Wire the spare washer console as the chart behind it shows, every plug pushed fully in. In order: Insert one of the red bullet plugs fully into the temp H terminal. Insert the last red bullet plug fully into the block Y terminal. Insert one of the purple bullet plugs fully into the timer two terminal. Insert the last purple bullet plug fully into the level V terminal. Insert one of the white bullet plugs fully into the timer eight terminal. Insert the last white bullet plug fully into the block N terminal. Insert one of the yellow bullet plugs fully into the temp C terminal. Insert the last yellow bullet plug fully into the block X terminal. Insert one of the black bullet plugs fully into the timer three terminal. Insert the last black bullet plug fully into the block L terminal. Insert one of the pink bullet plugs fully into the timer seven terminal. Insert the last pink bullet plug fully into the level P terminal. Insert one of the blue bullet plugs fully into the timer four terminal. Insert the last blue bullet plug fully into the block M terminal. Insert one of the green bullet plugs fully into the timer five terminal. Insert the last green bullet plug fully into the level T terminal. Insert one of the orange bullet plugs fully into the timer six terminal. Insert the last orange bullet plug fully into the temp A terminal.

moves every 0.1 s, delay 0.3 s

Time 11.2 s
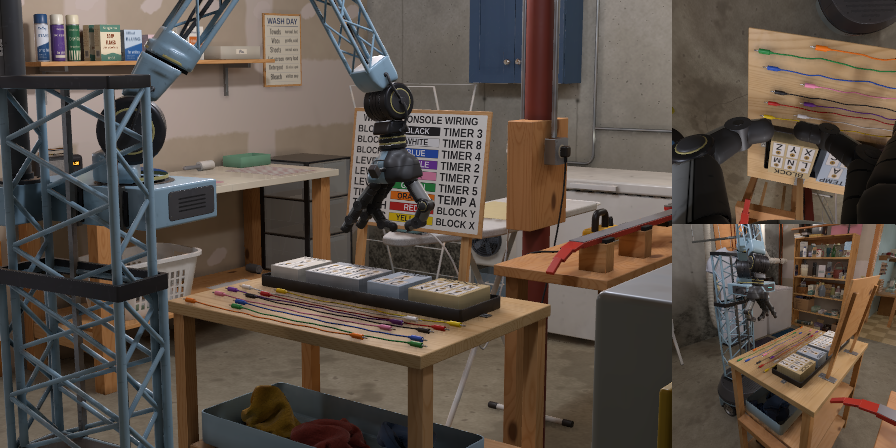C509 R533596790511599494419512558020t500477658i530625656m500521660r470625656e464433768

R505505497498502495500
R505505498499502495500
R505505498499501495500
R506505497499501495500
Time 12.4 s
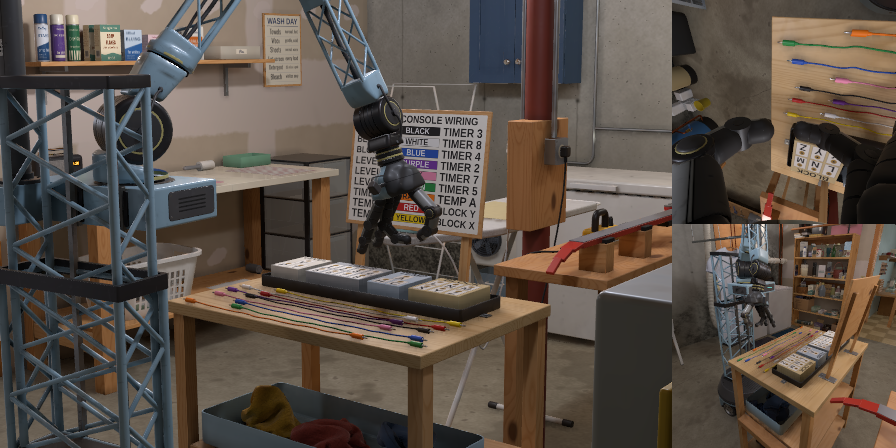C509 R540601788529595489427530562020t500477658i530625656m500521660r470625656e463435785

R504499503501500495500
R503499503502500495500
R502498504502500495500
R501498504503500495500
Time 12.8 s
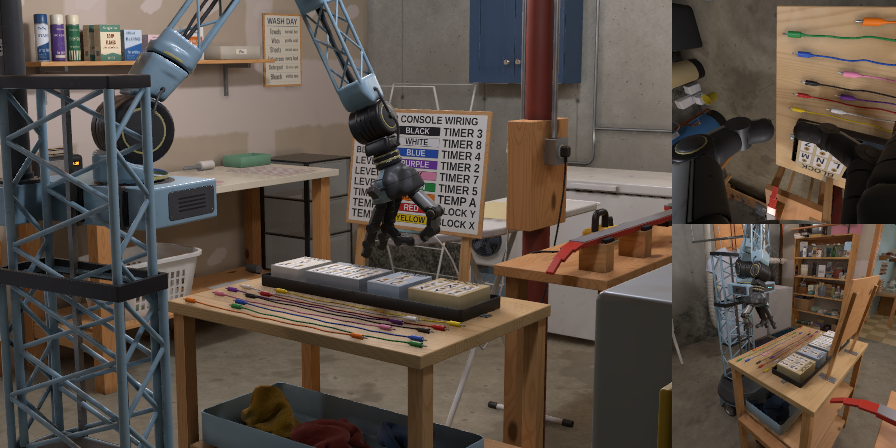C509 R542602789535593490429533562020t500477658i530625656m500521660r470625656e461436792

R501497505503499496500e490503520
R500497504503499497500
R499496505504499497500
R498495506504499497500e486505525
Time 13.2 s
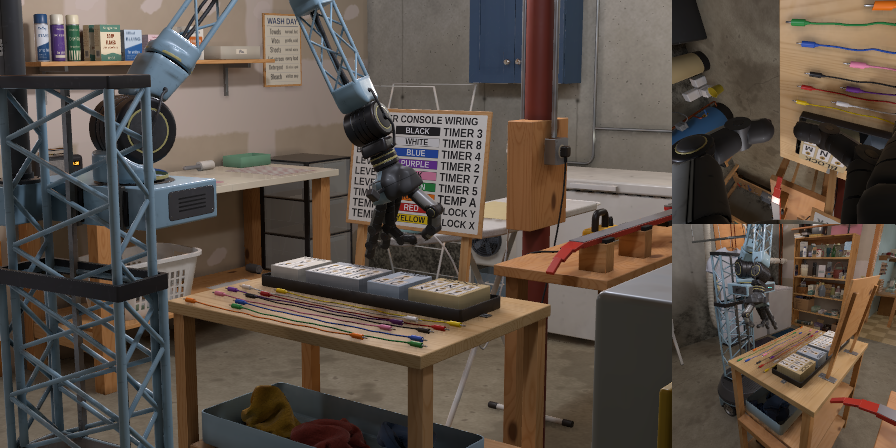C509 R543601790542591493431536563020t500477658i530625656m500521660r470625656e458438799

R498494505504499497500e485506527
R498493506503499497500e485506525
R498492505503499498500e486505522
R498491506503498498500e485505522
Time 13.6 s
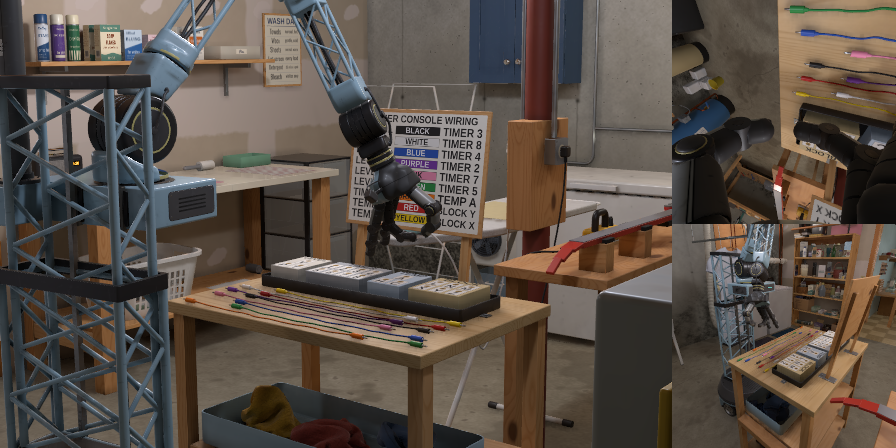C509 R543600792545589498432536564020t500477658i530625656m500521660r470625656e454438806

R498490507504498499500e484505521
R497489509504497499500e482505521
R496488509503497499500e481505520
R496487510502497499500e481504520
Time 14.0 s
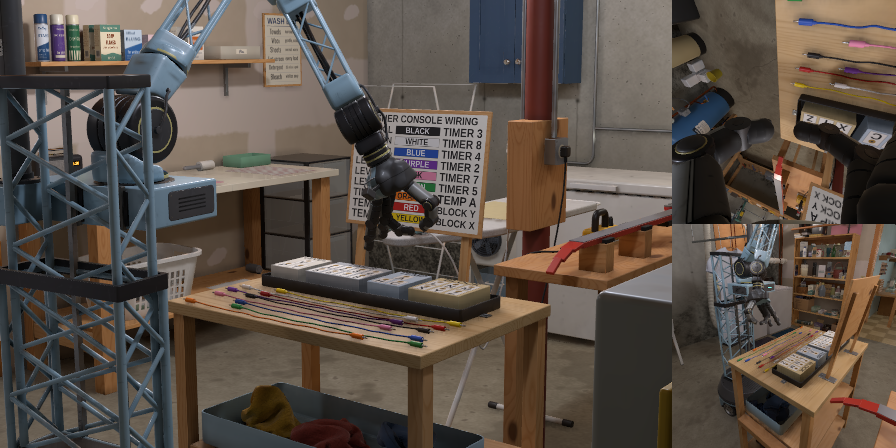C509 R542597794548588503432534565020t500477658i530625656m500521660r470625656e448440815

R495486510502497500500e480504520
R495485510502496500500e479505520
R494484511502496500500e478505518
R493483511502496501500e477504517
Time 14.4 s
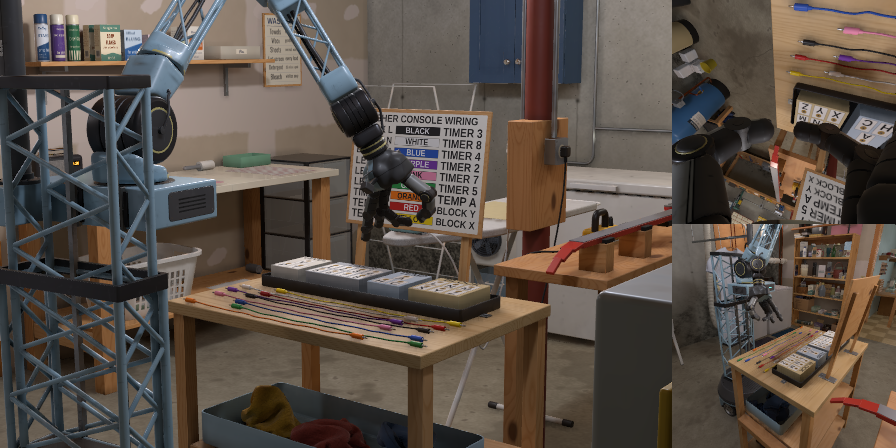C509 R541592798548587509430532563020t500477658i530625656m500521660r470625656e441442823

R491483511502497501500e477504517
R490483511502497501500e476504516
R489482511501497502500e475504515
R488481511501497502500e475504514
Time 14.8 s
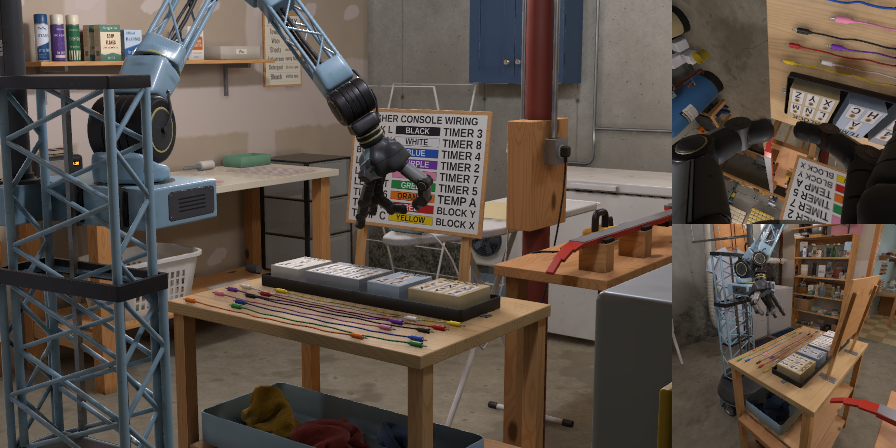C509 R539586802548587514427530561020t500477658i530625656m500521660r470625656e433443830

R487481510501497502500e474504513
R485481510501498502500e474504512
R484481509501498503500e474504510
R484480509501498503500e474504509
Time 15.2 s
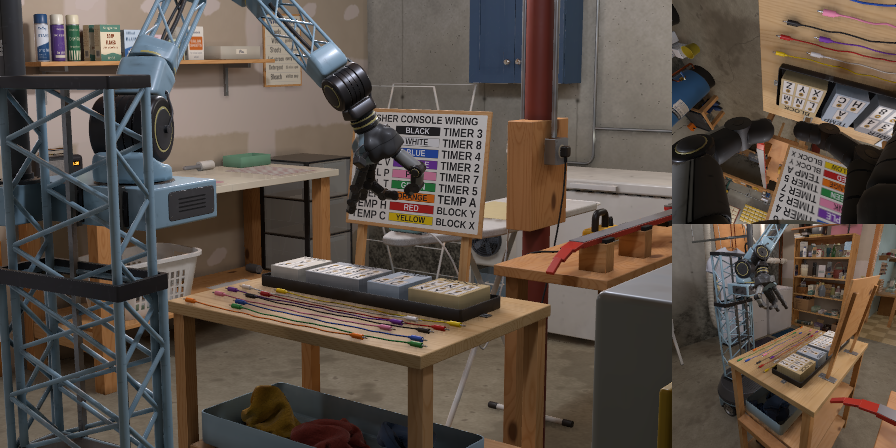C509 R534578807544588518423527558020t500477658i530625656m500521660r470625656e423445836

R483480508501498503500e474504509
R482480508501499503500e474504508
R481480507500499504500e474503507
R481480506500499504500e473504505
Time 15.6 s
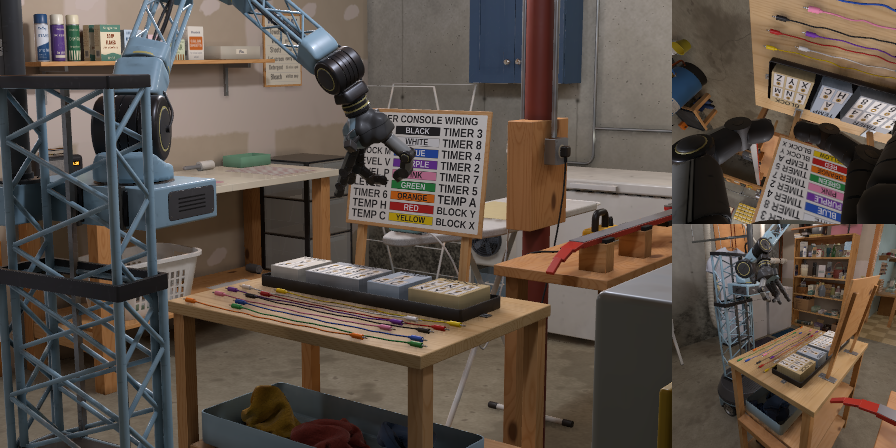C509 R528570811541589521420523556020t500477658i530625656m500521660r470625656e412446840

R480480506500499504500e473504504
R479481505500500503500e473504504
R479480504500500503500e474503503
R479480504500500504500e475502502
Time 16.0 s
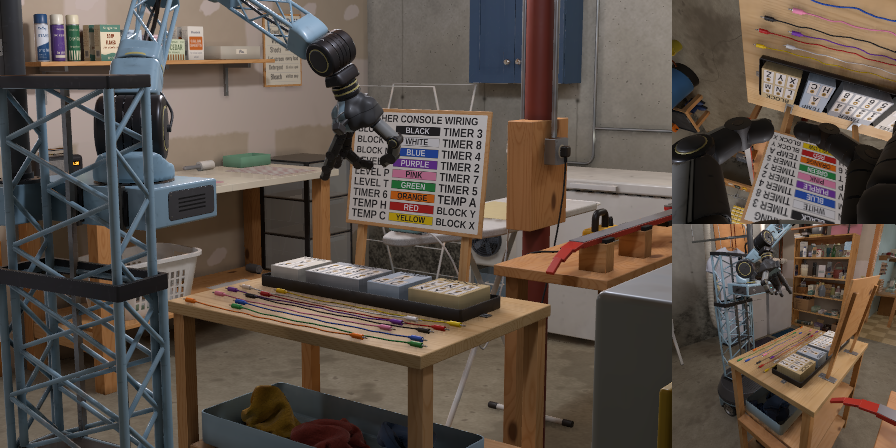C509 R520562814536591522418519555020t500477658i530625656m500521660r470625656e401448843

R479481503500500504500e475503501
R478481503500501504500e475503500
R478482502500501503500e475503500
R478481502500501503500
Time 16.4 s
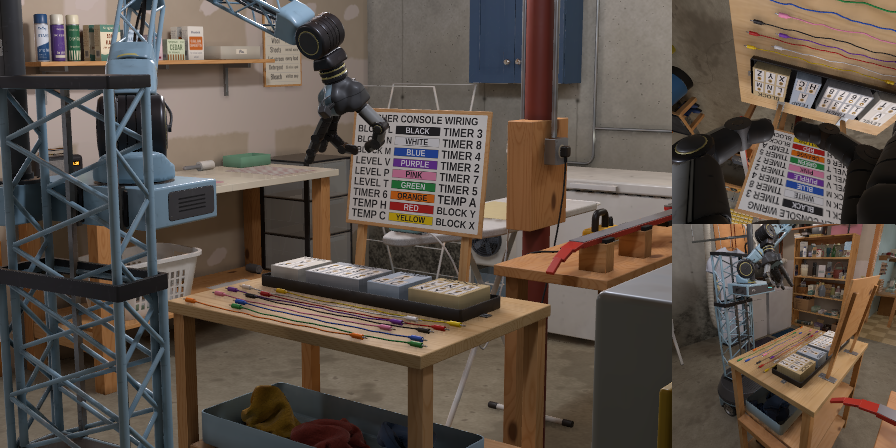C509 R511554816532592522418516555020t500477658i530625656m500521660r470625656e390449844

R478482501499501504500
R478483501499501504500
R479484500499501504500
R479484500500501503500
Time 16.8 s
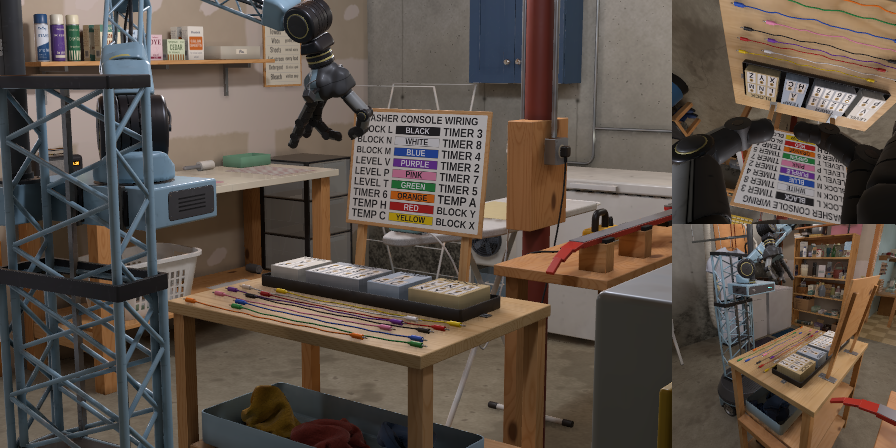C509 R502546817528593521418512556020t500477658i530625656m500521660r470625656e379450844

R479484499500501503500
R479485498500502503500e480502494
R480486498499502503500e482501494
R481487498499502503500e483501494
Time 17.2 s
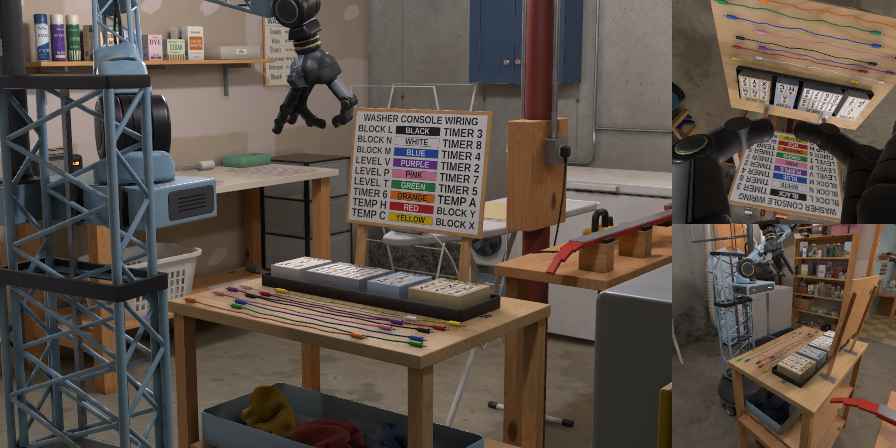C509 R493540817524595520418509557020t500477658i530625656m500521660r470625656e370451843

R482487498499502503500e484501495
R482488498500501503500e485502494
R483489497500501503500e485501494
R484490497500502503500e486502495
